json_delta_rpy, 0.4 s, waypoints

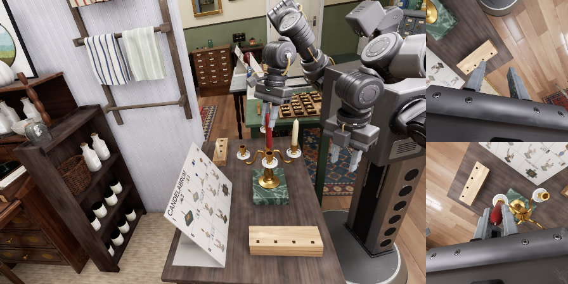R 472 62 423, 22 9 -97, 46 -89 2, 19. L 339 260 361, -1 -3 -100, -40 92 -2, 41. Base. Camera 718 703 780, -8 -86 -51, -97 18 -15

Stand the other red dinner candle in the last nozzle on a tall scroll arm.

{"right": {"position": {"x": -1.0, "y": -1.4, "z": -8.6}, "grip": 0.08}, "left": {"position": {"x": 0.4, "y": -0.7, "z": 0.0}}}
